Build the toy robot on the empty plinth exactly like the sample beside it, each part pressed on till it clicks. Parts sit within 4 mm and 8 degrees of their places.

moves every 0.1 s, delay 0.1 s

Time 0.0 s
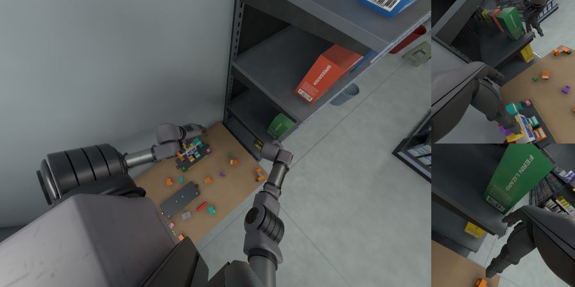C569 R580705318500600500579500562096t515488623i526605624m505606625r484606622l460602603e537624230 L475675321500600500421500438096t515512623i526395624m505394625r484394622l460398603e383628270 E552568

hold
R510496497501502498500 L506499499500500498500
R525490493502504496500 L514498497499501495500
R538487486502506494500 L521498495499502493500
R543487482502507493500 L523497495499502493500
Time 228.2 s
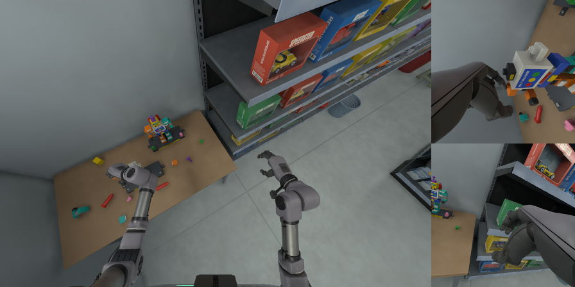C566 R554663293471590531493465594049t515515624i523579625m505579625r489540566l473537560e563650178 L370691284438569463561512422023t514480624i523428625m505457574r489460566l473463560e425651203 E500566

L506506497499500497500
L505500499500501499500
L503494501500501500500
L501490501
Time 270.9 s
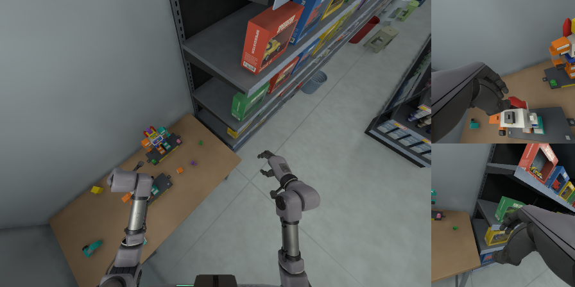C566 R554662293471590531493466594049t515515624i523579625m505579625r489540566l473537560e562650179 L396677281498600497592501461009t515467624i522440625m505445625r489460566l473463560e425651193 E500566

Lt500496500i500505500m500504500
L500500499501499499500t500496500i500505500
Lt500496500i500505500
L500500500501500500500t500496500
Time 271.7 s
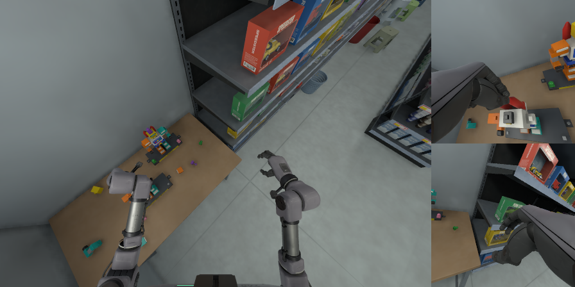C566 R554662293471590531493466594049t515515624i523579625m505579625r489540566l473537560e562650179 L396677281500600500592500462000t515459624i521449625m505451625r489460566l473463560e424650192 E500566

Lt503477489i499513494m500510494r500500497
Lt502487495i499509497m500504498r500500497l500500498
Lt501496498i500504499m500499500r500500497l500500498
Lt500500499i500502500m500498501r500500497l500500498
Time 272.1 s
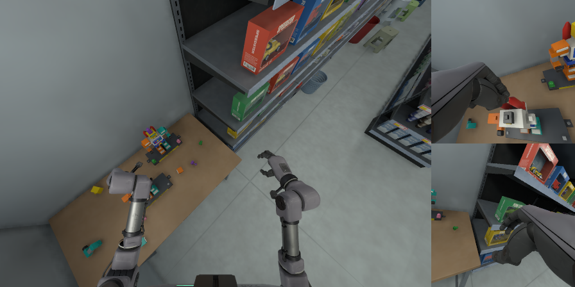C566 R554662293471590531493466594049t515515624i523579625m505579625r489540566l473537560e562650179 L396677281500600500592500462000t515457623i521448626m505452624r489460562l473463556e424650192 E500566

L500503500t500500499i500502499r500499497l500500498
L500507500l500499498
L501509499r500499500l500499499
L501509499r500500501l500499500
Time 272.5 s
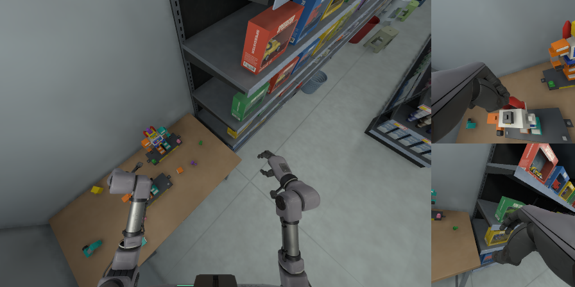C566 R554662293471590531493466594049t515515624i523579625m505579625r489540566l473537560e562650179 L396679281500600500592500462000t514460623i521451625m505451625r488459558l473462554e424650192 E500566

L501509499500500499500i500499500r500500502
L501510498499499499500i500498500l500500501
L501512496t501493498i500499500m500504499r500500502l500500502
L502515495498500499500t502492498r500501502
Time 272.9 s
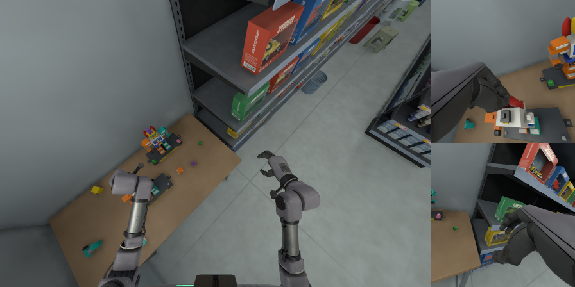C566 R554662293471590531493465594049t515515624i523579625m505579625r489540566l473537560e562650178 L396681281500600500593500462000t514461624i520452625m505451625r488459560l473461554e425650191 E500566

L503518493i500500499r500501502l500500502
L504520492497500498500
L505521491t502491498r500500501
L505521490
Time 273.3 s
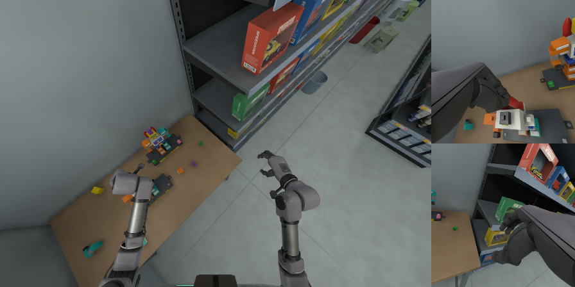C566 R554662294471590531493465594049t515515624i523579625m505579625r489540566l473537560e562650178 L396682282500600501592500461000t513462624i520453624m505453624r489460562l473462556e426650191 E500566

L505518491
L504512492498499499500
L503505494
L502498497499500500500
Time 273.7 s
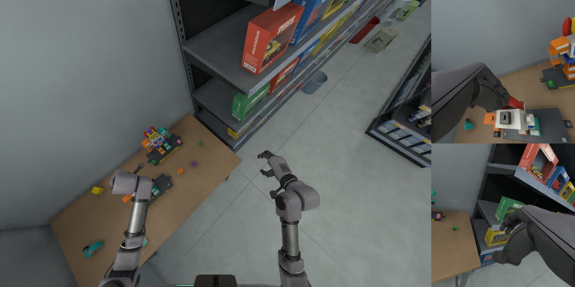C566 R554662294471590531493465594049t515515624i523579625m505579625r489540566l473537560e562650178 L396681281500600500592500462000t513462624i520453624m505453625r489460563l473462557e425650191 E500566

L500493499500500500500
L500490500t502491498i500502500
L499491500t502492498i500500499m500500499r500500501l500501501
L500495501t502492498i500501499
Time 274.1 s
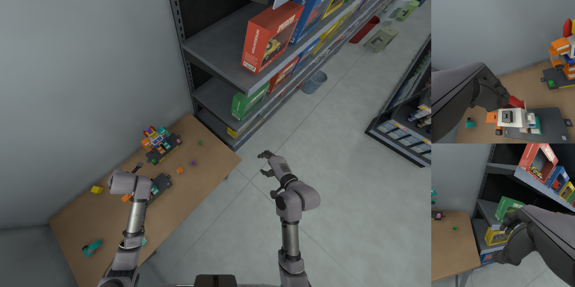C566 R554662293471590531493466594049t515515624i523579625m505579625r489540566l473537560e562650179 L396678281500600500593500462000t514460624i521451625m505452625r489460563l473462557e424650192 E500566

Lt502490497i500504498m500502498
Lt502488496i499506498m500504498r500500499l500500499
Lt502488495m500505497
Lt502487495i499508497
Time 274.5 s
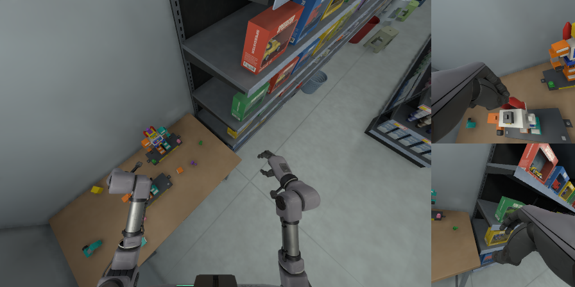C566 R554662293471590531493466594049t515515624i523579625m505579625r489540566l473537560e562650179 L396677281500600500593500462000t514457624i521449626m505451624r489460563l473462557e424650192 E500566

Lt501495499i500504499m500502499r500500497l500500498
Lt501497500i500503499m500501500l500500498
Lt501498499i500502499m500501500r500499498l500499498
Lt501498499m500500499r500499500l500499500
Lm500501499r500500501
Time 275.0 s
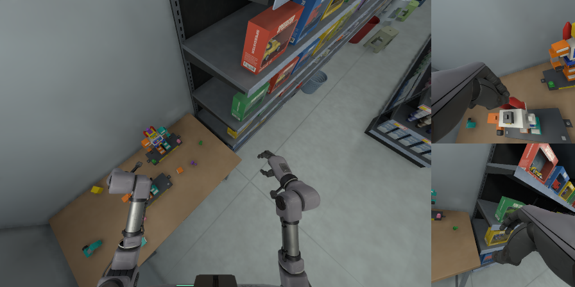C566 R554662293471590531493466594049t515515624i523579625m505579625r489540566l473537560e562650179 L396677281500600500593500462000t514459624i521449626m505450625r488459560l473461555e424650192 E500566

L500500500500501500500t501497498l500500501
L507494504500511500500t500502500i500497501m500496501r500500502l500500501
L515487510500523500500t500516501i502483502m500482502r500500503l500501503
L520489514500530500500t500526501i502474501m500472501r500501505l500501504
L521495514500532500500t501524500i502478499m500475499
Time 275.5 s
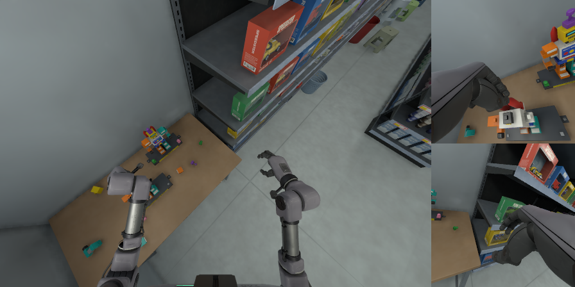C566 R554662293471590531493466594049t515515624i523579625m505579625r489540566l473537560e562650179 L400674284500600500582500443013t515467625i522439627m505439626r489459563l473462557e424650191 E500566

L521502513500532500500i501486498
L521506513501532500500
L521511514501531500500t500502500m500498500
L521514514500531499500
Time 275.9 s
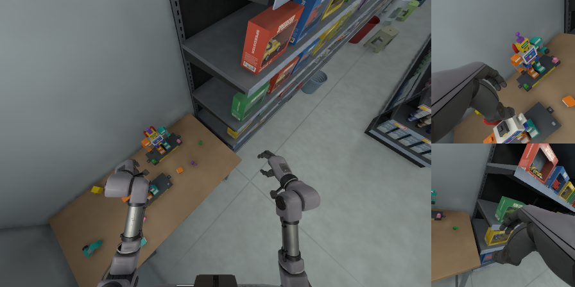C566 R554662293471590531493466594049t515515624i523579625m505579625r489540566l473537560e562650179 L408675289499600500553500415051t515486624i523421625m505420625r489460566l473462559e424650190 E500566

L521518514500532499500i500499500
L520521514500532499500
L521526514500532499500
L521529514500532499500
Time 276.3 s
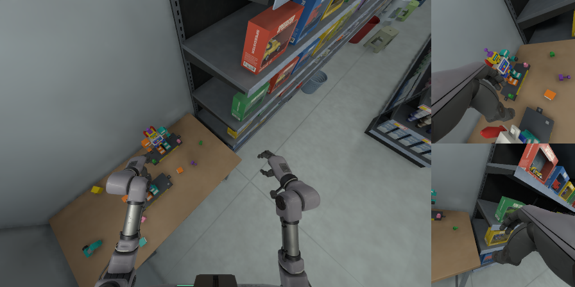C566 R554662293471590531493466594049t515515624i523579625m505579625r489540566l473537560e562650179 L417683295500600499505499400053t515487624i524419625m505419625r489460566l473462559e422650192 E500566

L521532514501531500500
L521536514501531500500
L522540514500532499500
L521544514500533499500
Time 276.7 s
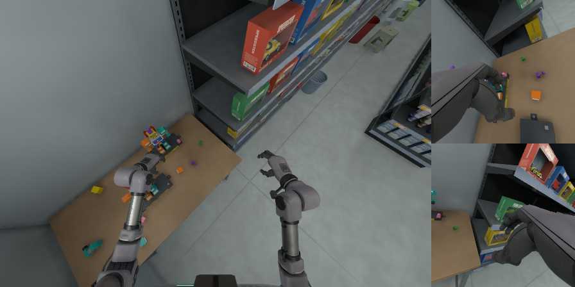C566 R554662293471590531493466594049t515515624i523579625m505579625r489540566l473537560e562650179 L425695300499600500466500406053t515487624i524419625m505419625r489460566l473462559e423651198 E500566

L520546514500531500500
L519550513500530500500
L517549511500525500500
L513547508500520500500
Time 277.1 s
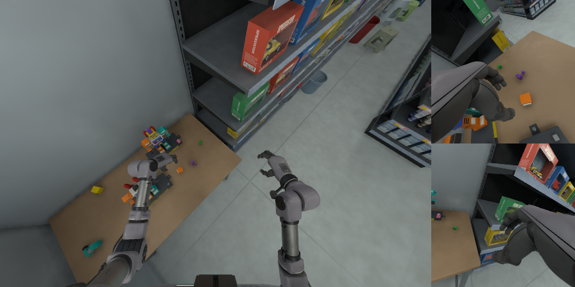C566 R554662293471590531493465594049t515515624i523579625m505579625r489540566l473537560e562650178 L434717306500600500425500434053t515487624i524419625m505419625r489460566l473462559e429651218 E500566

L509537505500513500500
L504525502
L500513500
hold
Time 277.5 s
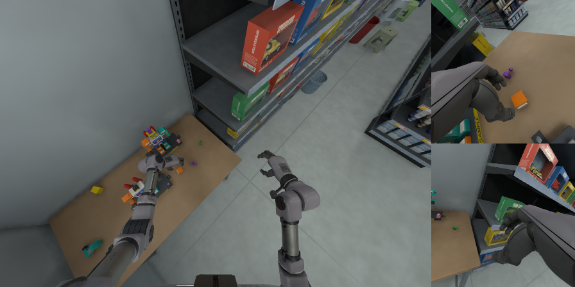C566 R554662293471590531493465594049t515515624i523579625m505579625r489540566l473537560e562650178 L438730309500600500416500446053t515487624i524419625m505419625r489460566l473462559e431649226 E500566

hold
hold
hold
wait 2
L502513496
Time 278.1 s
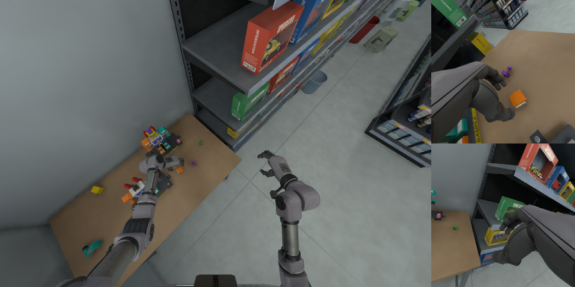C566 R554662293471590531493466594049t515515624i523579625m505579625r489540566l473537560e562650179 L437731308500600500416500446053t515487624i524419625m505419625r489460566l473462559e432649227 E500566

L504526492t500498500i500502500m500501500
L505527493t500495500i500505500m500505500
L502519497501500500500
L500510500t500495500i500505500m500505500
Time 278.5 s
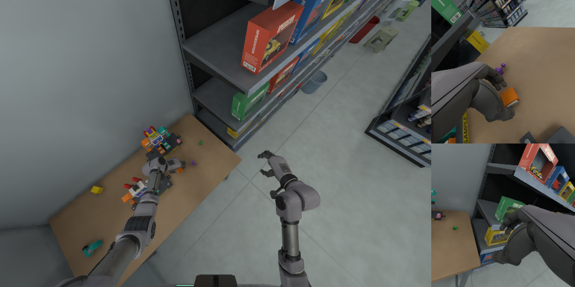C566 R554662293471590531493466594049t515515624i523579625m505579625r489540566l473537560e562650179 L439740306500600500416500446047t515484624i523422625m505422625r489460566l473462559e433648230 E500566

Lt500496500i500505500m500504500
Lt500496500i500505500m500504500
Lt499496500i500505500m500504500
Lt499495500i500505500m500504500
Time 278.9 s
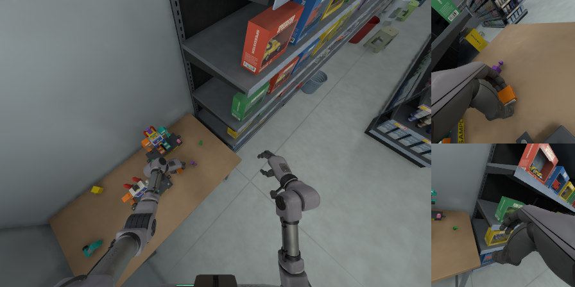C566 R554662293471590531493466594049t515515624i523579625m505579625r489540566l473537560e562650179 L439741306500600500416500446039t516481625i523428625m505427625r489460566l473462559e433648231 E500566

Lt499495500i500505500m500504500
Lt500499500i500501500m500504501
L501500500t500498499i500501499m500499500
L500491500500499500500t500492498i500504499m500501499r500500499
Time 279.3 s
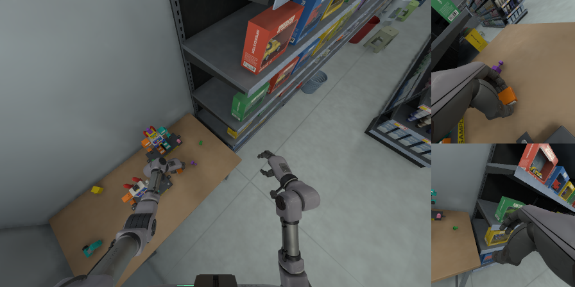C566 R554662293471590531493466594049t515515624i523579625m505579625r489540566l473537560e562650179 L439741306500600500416500446035t515481625i522431626m505431626r489460566l473462559e433648231 E500566

L499479499500497500500t501486497i499506499m500504498r500500497l500500498
L496465495500490499500t501483497i499508499m500507498
L493456491499483498500t502485497i499509498r500500497l500500497
L490453488499476497500m500507498r500500497
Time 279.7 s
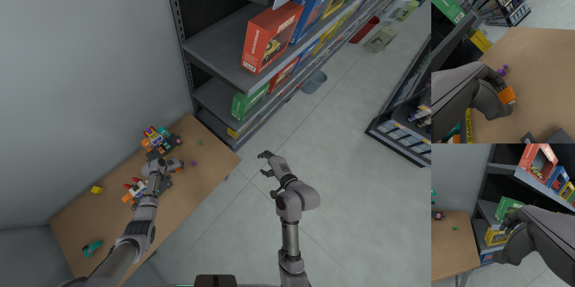C566 R554662293471590531493465594049t515515624i523579625m505579625r489540566l473537560e562650179 L438731305500600500421500438032t515478624i522431626m505430625r489460563l473462558e431651217 E500566

L489453488499473497500r500500497l500500498
L489453487499471496500r500500497l500500498
L489454486499471496500
L488454487499471497500r500499497l500499498
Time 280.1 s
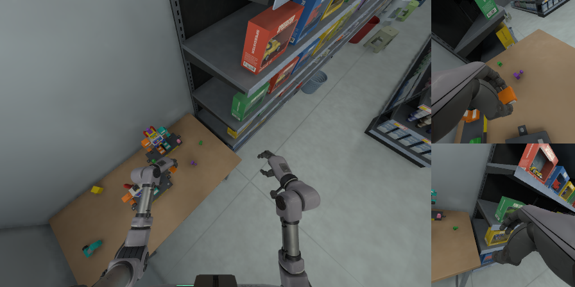C566 R554662293471590531493466594049t515515624i523579625m505579625r489540566l473537560e562650179 L434714300504600499446502416032t515478624i522431626m505431625r489460560l473462555e429652203 E500566

L489454487499471497500
L489454487499471497500r500499498l500499498
L488455486499471497500
L488453486499470497500t501486497r500499499l500499498
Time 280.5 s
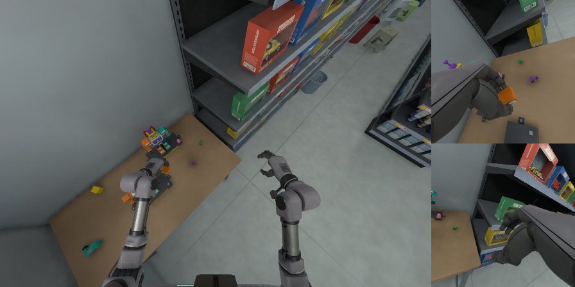C566 R554662293471590531493466594049t515515624i523579625m505579625r489540566l473537560e562650179 L429692294509600501489502401032t515478624i522431626m505431625r488459557l473461553e428650188 E500566

L489454487499470497500
L489454487498471497500
L490458488499473497500
L493473492499482498500
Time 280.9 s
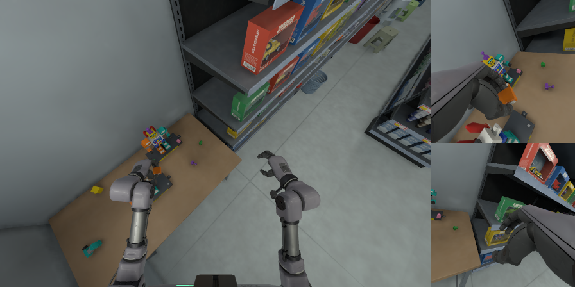C566 R554662293471590531493466594049t515515624i523579625m505579625r489540566l473537560e562650179 L425673289513599504530500405032t515478624i522431626m505431625r488458556l472460551e432651186 E500566

L497489497
L499498500
hold
hold
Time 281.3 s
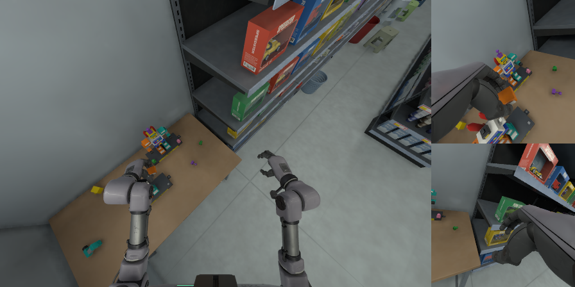C566 R554662293471590531493466594049t515515624i523579625m505579625r489540566l473537560e562650179 L423669287513599505541499409032t515478624i522431626m505431625r488458556l472460551e433651187 E500566

hold
B497502498
B490508492
B480516483
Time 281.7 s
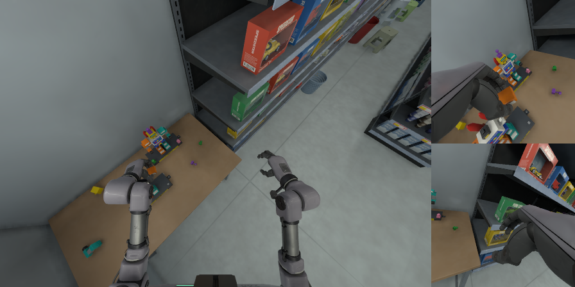C566 R554662294471590531493465594049t515515624i523579625m505579625r489540566l473537560e563650179 L424669288513599505540499409032t515478624i522431626m505431625r488458556l472460551e433651187 E500566

B469525475
B460532467
B454537462
B450541459
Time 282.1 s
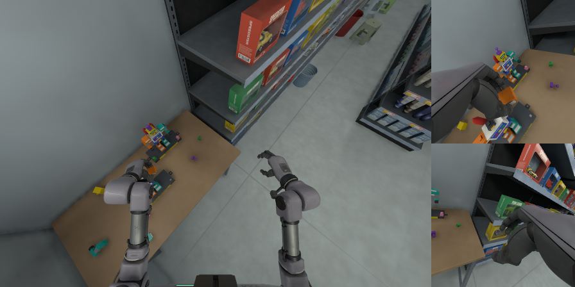C566 R554662293471590531493466594049t515515624i523579625m505579625r489540566l473537560e564650182 L423669287513599505540499409032t515478624i522431626m505431625r488458556l472460551e435651188 E500566

B449542458
B452540460
B456536463
B463530469
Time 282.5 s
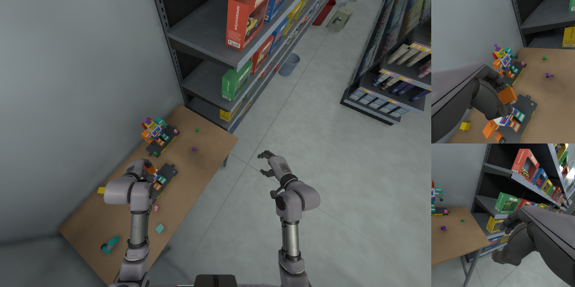C566 R554662293471590531493466594049t515515624i523579625m505579625r489540566l473537560e562650179 L423669287513599505540499409032t515478624i522431626m505431625r488458556l472460551e433651187 E500566

B472523476
B482515484
B492506493
hold
